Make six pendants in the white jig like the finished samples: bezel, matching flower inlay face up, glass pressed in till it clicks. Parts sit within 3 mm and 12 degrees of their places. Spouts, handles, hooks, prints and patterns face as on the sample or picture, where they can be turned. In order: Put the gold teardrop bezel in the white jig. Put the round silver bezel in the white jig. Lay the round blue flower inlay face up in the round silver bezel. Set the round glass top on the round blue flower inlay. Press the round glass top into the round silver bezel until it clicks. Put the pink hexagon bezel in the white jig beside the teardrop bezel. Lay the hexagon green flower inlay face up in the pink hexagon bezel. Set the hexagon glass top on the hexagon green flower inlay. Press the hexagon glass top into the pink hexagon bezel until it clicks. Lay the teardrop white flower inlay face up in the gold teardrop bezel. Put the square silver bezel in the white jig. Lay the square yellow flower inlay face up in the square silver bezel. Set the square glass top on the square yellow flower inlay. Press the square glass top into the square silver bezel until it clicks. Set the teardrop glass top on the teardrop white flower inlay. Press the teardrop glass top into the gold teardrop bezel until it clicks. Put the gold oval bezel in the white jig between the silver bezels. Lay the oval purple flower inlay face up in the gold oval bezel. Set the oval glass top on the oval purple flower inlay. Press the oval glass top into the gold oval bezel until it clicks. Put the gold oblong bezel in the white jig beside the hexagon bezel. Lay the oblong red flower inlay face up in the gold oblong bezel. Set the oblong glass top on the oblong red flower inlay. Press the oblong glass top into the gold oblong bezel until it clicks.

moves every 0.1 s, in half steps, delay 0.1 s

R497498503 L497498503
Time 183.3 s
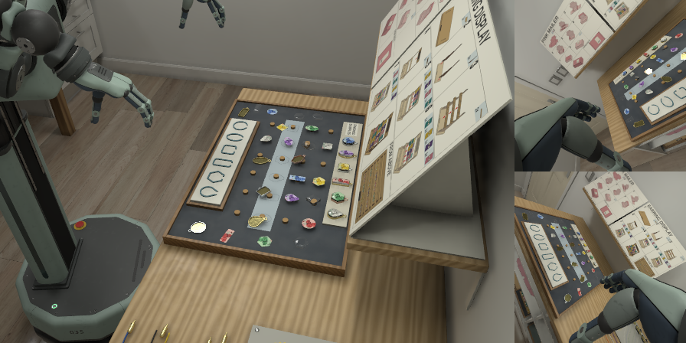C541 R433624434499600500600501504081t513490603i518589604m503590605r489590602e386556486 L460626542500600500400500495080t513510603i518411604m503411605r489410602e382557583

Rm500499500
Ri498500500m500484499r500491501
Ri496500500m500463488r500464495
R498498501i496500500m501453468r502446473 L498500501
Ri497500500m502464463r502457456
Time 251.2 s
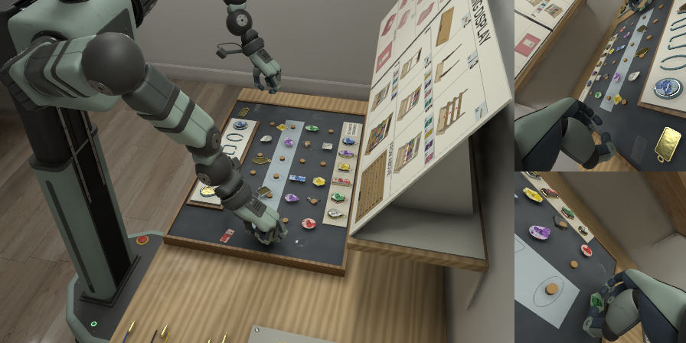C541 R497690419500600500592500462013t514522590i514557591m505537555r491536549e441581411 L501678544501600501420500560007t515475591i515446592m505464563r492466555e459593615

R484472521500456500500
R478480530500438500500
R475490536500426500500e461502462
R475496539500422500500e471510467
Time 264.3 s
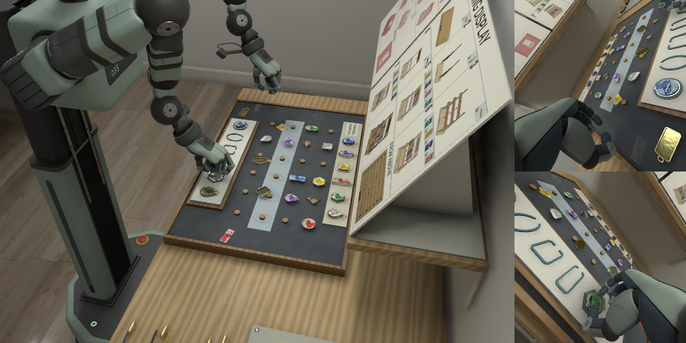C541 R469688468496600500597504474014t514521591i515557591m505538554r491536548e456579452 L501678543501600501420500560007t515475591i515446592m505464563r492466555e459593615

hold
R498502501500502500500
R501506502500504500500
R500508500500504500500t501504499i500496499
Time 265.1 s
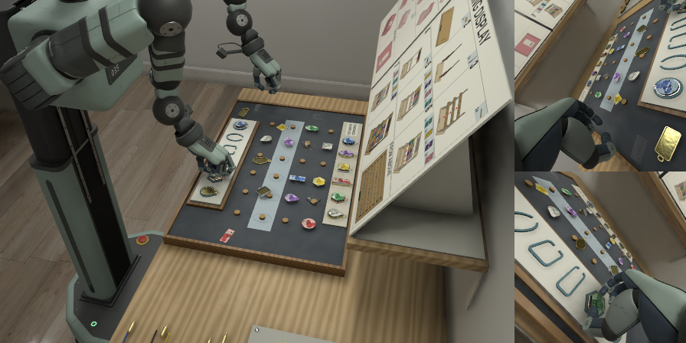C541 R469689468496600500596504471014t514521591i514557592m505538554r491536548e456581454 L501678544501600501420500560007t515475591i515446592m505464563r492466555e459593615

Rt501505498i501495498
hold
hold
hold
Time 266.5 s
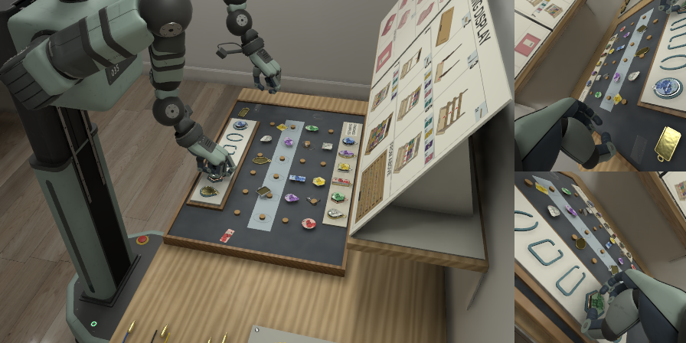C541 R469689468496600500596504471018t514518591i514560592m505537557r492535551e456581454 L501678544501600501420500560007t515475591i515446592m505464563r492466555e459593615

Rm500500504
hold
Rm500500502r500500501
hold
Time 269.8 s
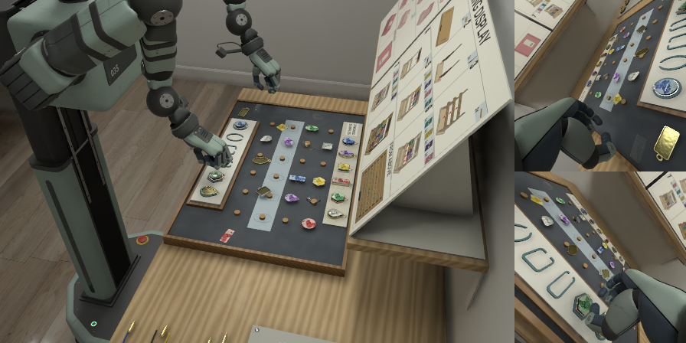C541 R469682467500600500596500471007t515525591i515553592m505537562r492534555e453575453 L501678544500600501420500560007t515475591i515446592m505464563r492466555e459593615

hold
R498500501500494500500 L499498506
R503500507500486500500 L500498516
R512500518500470500500t499497500i499503500 L506498533
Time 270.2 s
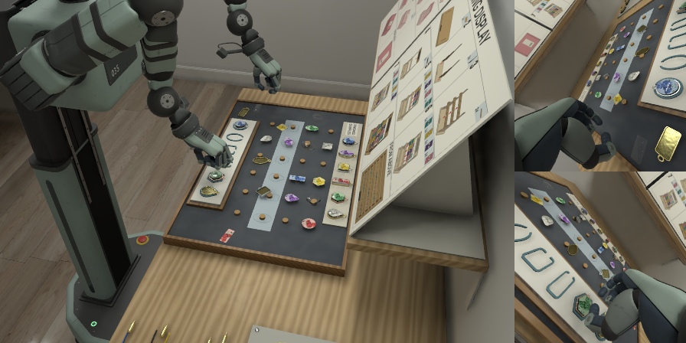C541 R469682468500600499597500474007t515525591i515554592m505537563r492534556e453575451 L501678545500600501420500560007t515475591i515446592m505464563r492466555e457594616

R520502531500450500500t499494500i499507500 L514498556
R527502537500436500500t499493501i499507500 L513500561
R530502540502430499500t499495500 L508500545
R531500539502430499500 L503498526
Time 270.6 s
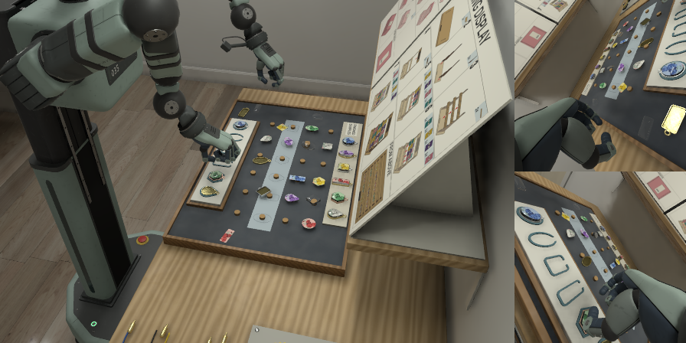C541 R474683474499600499600501510017t514519591i514560592m505537563r492534556e452579431 L504678555500600500420500560007t515475591i515446592m505464563r492466555e447604624

R533500540502426499500t500499499
R535500544500422497500
R534500545500422497500
R532502546500422500500
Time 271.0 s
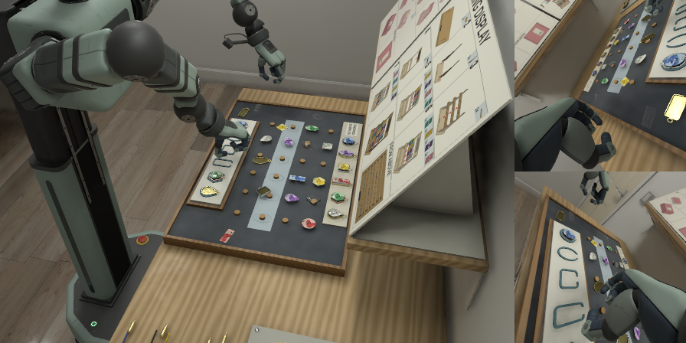C541 R482683483500600499581500559018t514518590i514561592m505537563r492534556e449586420 L504678557500600501420500560007t515475591i515446592m505464563r492466555e445607625

R532502546500422500500
R532502546500422500500
R532502546500422500500
R531502544500422500500
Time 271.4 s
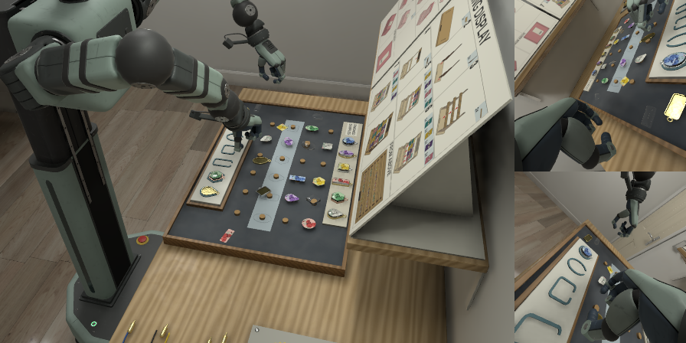C541 R489684492500600499538501592018t514518590i514561592m505537563r492534556e454589426 L504678557500600501420500560007t515475591i515446592m505464563r492466555e446607625

R531502544500422500500
R531502544500424500500
R530504543500426500500
R527506537500434500500 L497498500
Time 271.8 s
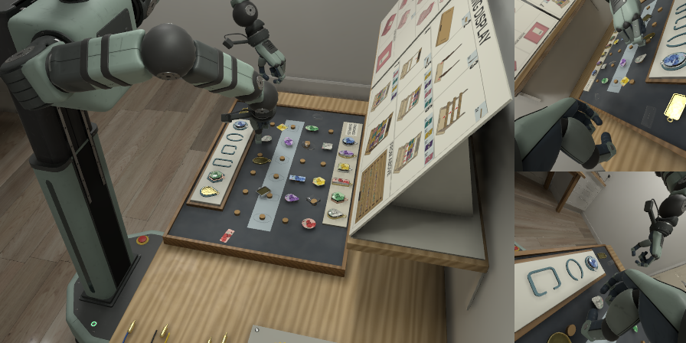C541 R496685502500600499484501599018t514518590i514561592m505537563r492534556e461595443 L504678557500600501420500560007t515475591i515446592m505464563r492466555e446607625

R519504526500452500500
R510502515500470500500
hold
hold
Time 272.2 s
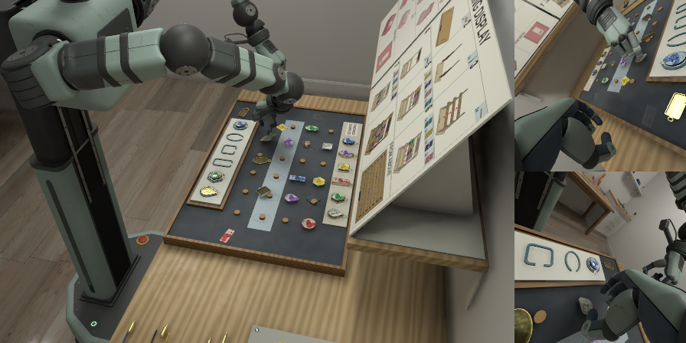C541 R500686507500600500454500589018t514518590i514561592m505537563r492534556e463600453 L504678558500600501420500560007t515475591i515446592m505464563r492466555e446606625

hold
hold
R499514498500500500500
R499528498
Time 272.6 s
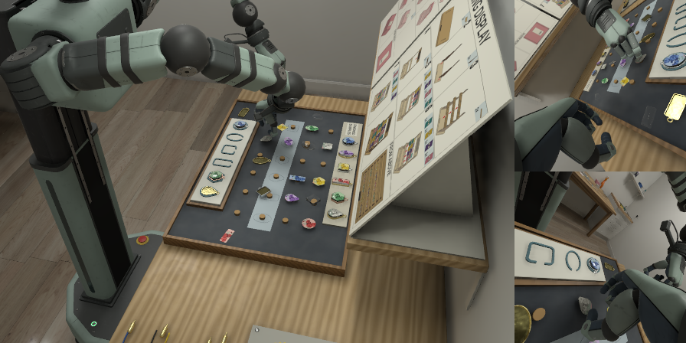C541 R500686507500600500454500589018t514518590i514561592m505537563r492534556e463601453 L504678557500600501420500560007t515475591i515446592m505464563r492466555e446606625

R499534498
R499526498
R499518498
R496510498
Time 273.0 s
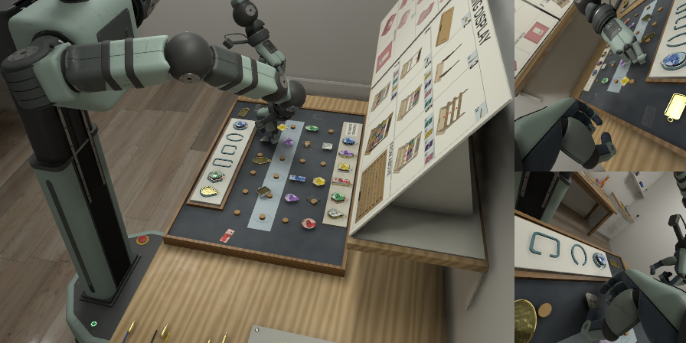C541 R501692507500600500454500589018t514518590i514561592m505537563r492534556e463605455 L504678557500600501420500560007t515475591i515446592m505464563r492466555e446606625

R496504498
hold
R499498498t500501500i500498500
Rt501505500i501495500
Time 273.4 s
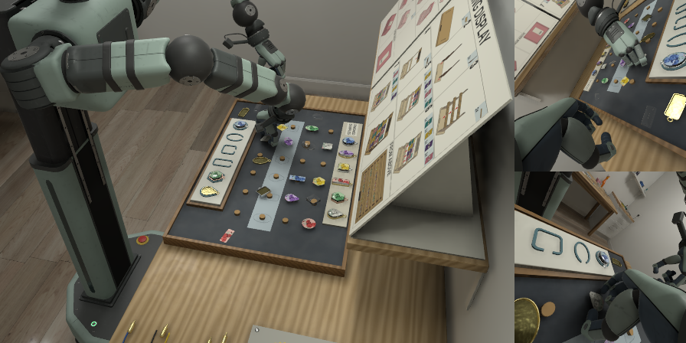C541 R501693507500600500454500589018t514518590i514561592m505537563r492534556e463606455 L504678557500600501420500560007t515475591i515446592m505464563r492466555e446606625

Ri501495500
hold
Rt500502500
Rt499499500i500498499m500500499r500500499
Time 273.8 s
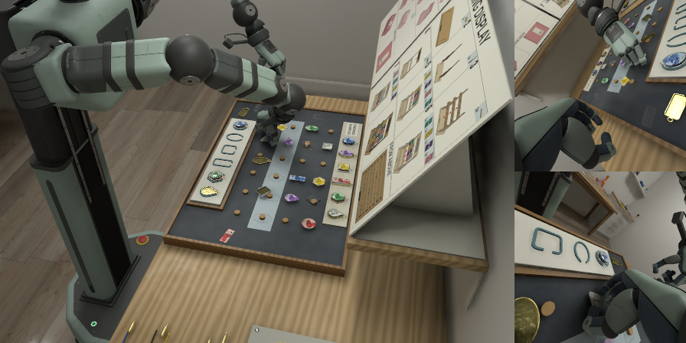C541 R501693507500600500454500589011t515523590i515556592m505537563r492534556e463606455 L504678557500600501420500560007t515475591i515446592m505464563r492466555e446606625

Rt499500499i500496498m500500497r500500498
Rt500501499r500500497
Rt500502499i500496499m500500497
Rm500500497r500500498
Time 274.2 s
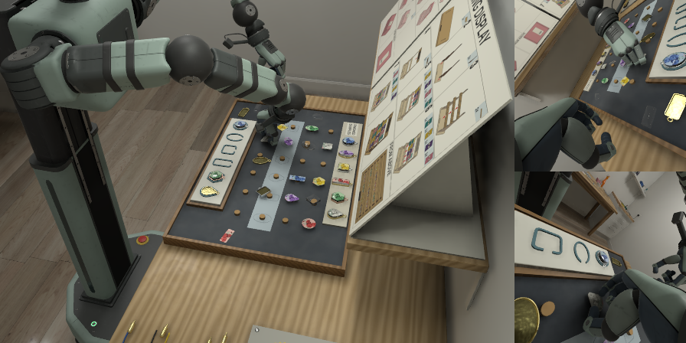C541 R501693507500600500454500589010t514522590i515554591m505537560r492534553e463606455 L504678557500600501420500560007t515475591i515446592m505464563r492466555e446606625

Rt500502499r500500498
Rm500500497r500500498
Rt500502499i501496499r500500498
hold
hold
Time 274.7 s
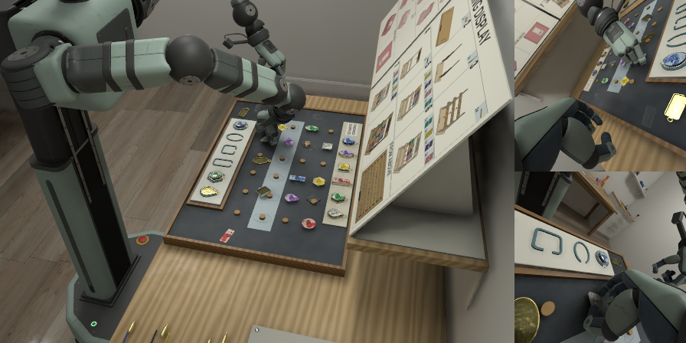C541 R501693507500600500454500589010t514523590i515554591m505537556r492534550e463606455 L504678557500600501420500560007t515475591i515446592m505464563r492466555e446606625

R496496498m500500499r500501499
R496492498
R499482498
R497474497
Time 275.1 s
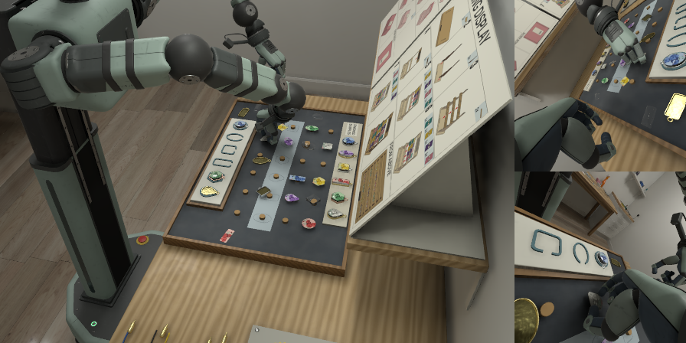C541 R501692507500600500454501589010t514523591i515554592m505537555r492535549e463604454 L504678557500600501420500560007t515475591i515446592m505464563r492466555e446606625

R493468495500508500500
R490468488500522500500
R484474477501544502500
R478484466501564502500e483466416
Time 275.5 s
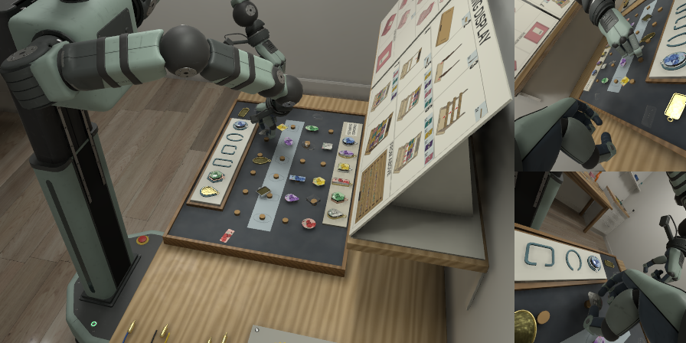C541 R499686505500600499469500595010t514523591i515554592m505537555r492535549e462597448 L504678558500600501420500560007t515475591i515446592m505464563r492466555e446606625

R473490463502576499500e477470408
R471496461502578499500e475478418
R473498463500580500500e475484430
R474498462500580500500 Le502498499
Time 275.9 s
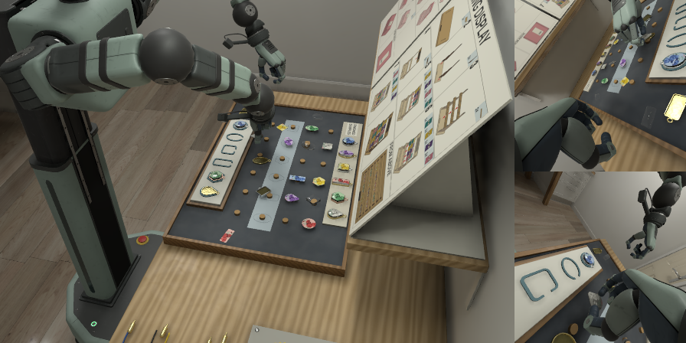C541 R494685497500600500524500597010t514523591i515554592m505537555r492535549e457592430 L504678557500600501420500560007t515475591i515446592m505464563r492466555e446606625

R473498463500578500500
R474500462500578500500
R474500462500580500500
R474500462500580500500
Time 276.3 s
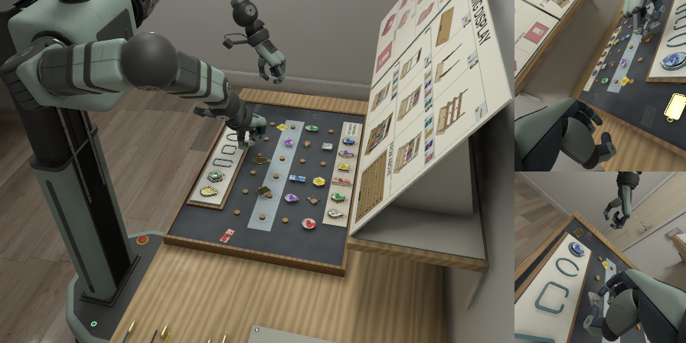C541 R489685489499600500572501569010t514523591i515554592m505537555r492535549e453589423 L504678557500600501420500560007t515475591i515446592m505464563r492466555e446607625

R474498462500580500500
R473500463500582500500
R473500463500582500500e521482573
R473500463500582500500 Le502496499
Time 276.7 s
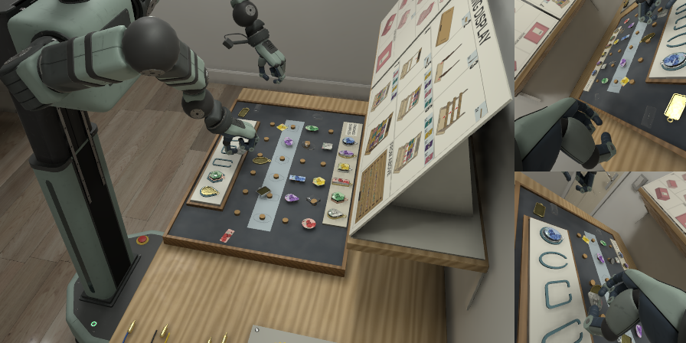C541 R483685482499600500598501519010t514523591i515554592m505537555r492535549e455585433 L504678557500600501420500560007t515475591i515446592m505464563r492466555e446606625

R474500462500580500500
R474500459499582498500
R473500460499582498500
R473500460498582501500e500492582
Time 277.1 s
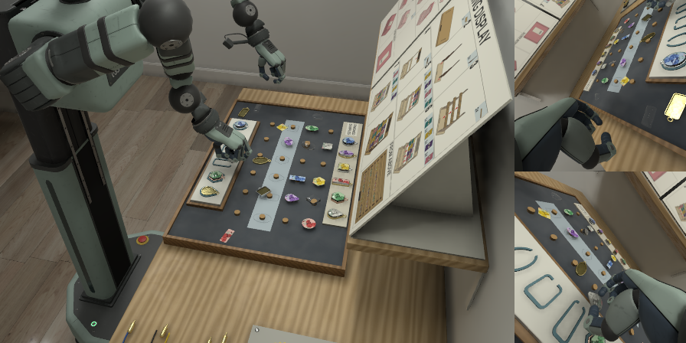C541 R478685474501600500593500463010t514523591i515554592m505537555r492535549e457583451 L504678558500600501420500560007t515475591i515446592m505464563r492466555e446606625

R473500460498582501500e498492561 Le503500500
R473500460500582500500e498498542
R471502461500582500500e497498531
R473500460500582500500e497498515
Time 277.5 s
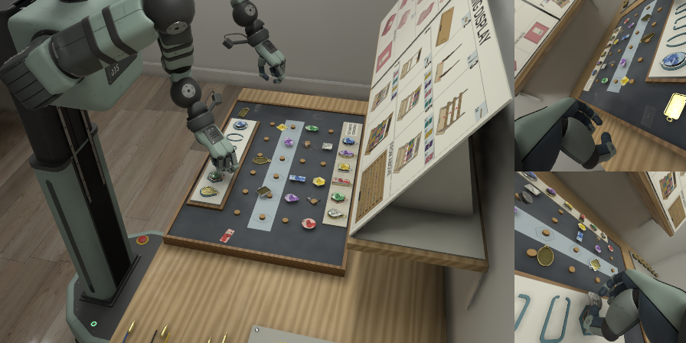C541 R473685466500600500557500418010t514523591i515554592m505537555r492535549e457582461 L504678557500600501420500560007t515475591i515446592m505464563r492466555e446606625

R474500462500580500500
R474500462500580500500e501500492
R474502462500578500500e503502487
R477504465500572500500
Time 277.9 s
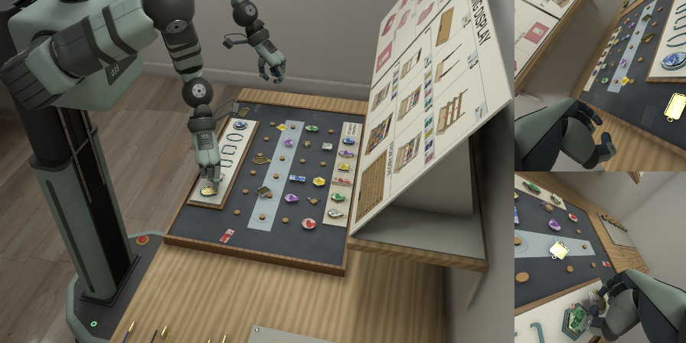C541 R468685459500600500503500400010t514523591i515554592m505537555r492535549e457582460 L504678557500600501420500560007t515475591i515446592m505464563r492466555e446607625

R480510472500554500500
R486512483500534500500
R492510491500516500500
R496506498
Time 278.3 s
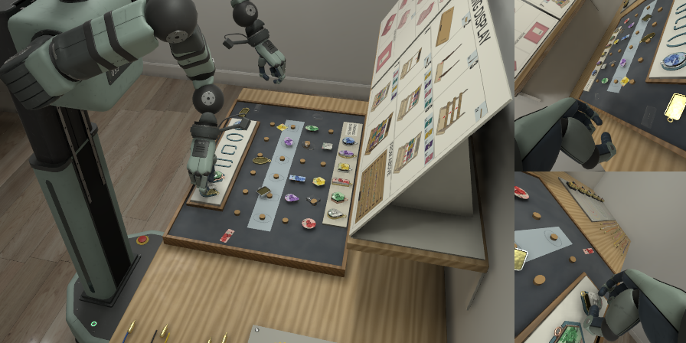C541 R466687455500600500474500403010t514523591i515554592m505537555r492535549e458585455 L504678557500600501420500560007t515475591i515446592m505464563r492466555e446607625

hold
hold
hold
hold
R495504497
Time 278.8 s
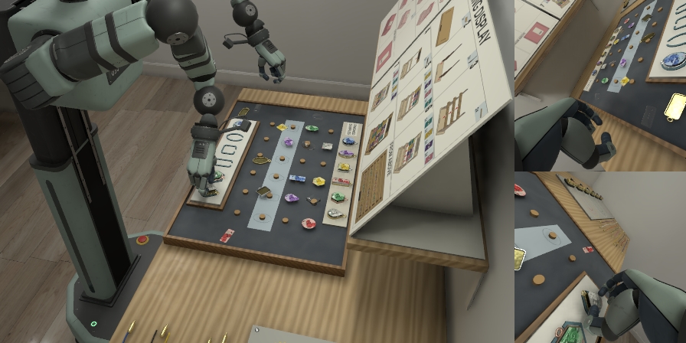C541 R466688455500600500475500403010t514523591i515554592m505537555r492535549e458585455 L504678557500600501420500560007t515475591i515446592m505464563r492466555e446607625

R492508496
R493508498
R496504498500498500500
hold
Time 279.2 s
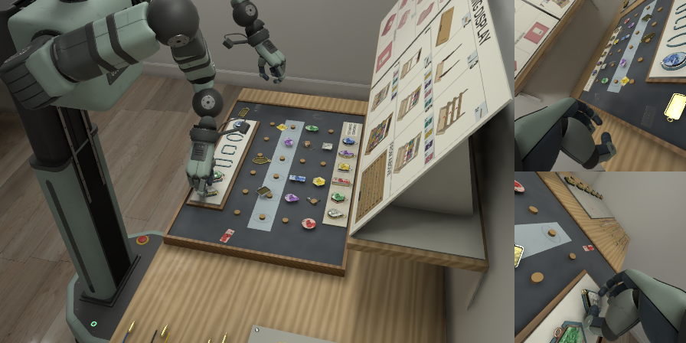C541 R465689455500600500475500403010t514523591i515554592m505537555r492535549e459586455 L504678557500600501420500560007t515475591i515446592m505464563r492466555e446607625

hold
hold
Rt500501500i500499500
Rt500499500i500501500
hold
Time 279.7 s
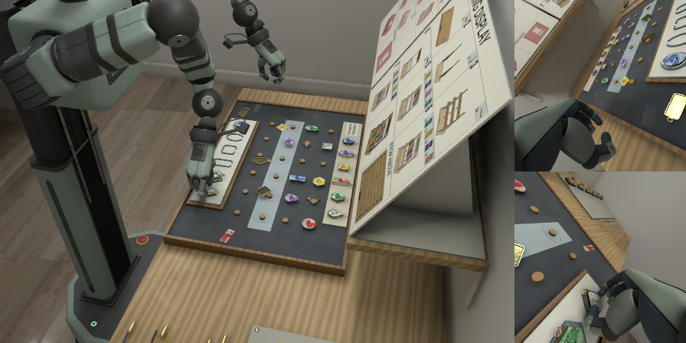C541 R465689454500600499475499403010t514523591i515554592m505537555r492535549e459586455 L504678557500600501420500560007t515475591i515446592m505464563r492466555e446607625

Rt500498500i500502500
hold
Rt500497500i500503500
hold
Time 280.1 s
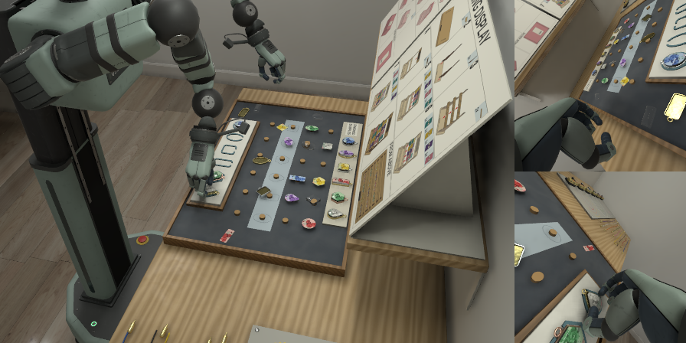C541 R465689454500600499475499403013t514521591i515556592m505537555r492535549e459586455 L504678557500600501420500560007t515475591i515446592m505464563r492466555e446607625

Rt500497500
hold
hold
hold
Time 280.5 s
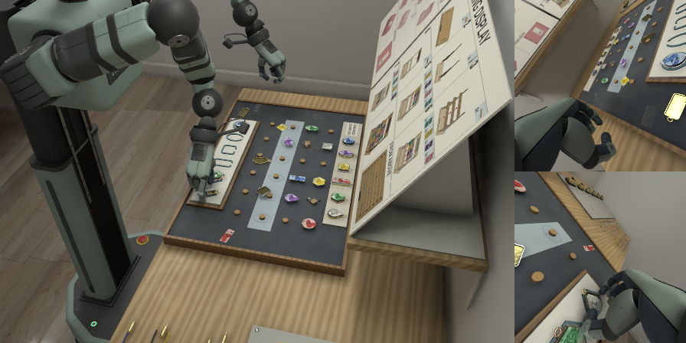C541 R465689454500600499475499403017t514518591i515558592m505537555r492535549e459586455 L504678557500600501420500560007t515475591i515446592m505464563r492466555e446607625

R496498498498500488500
R495496497495500478500t500501500
R492494496492502465500t499501500
R492496496492502458500
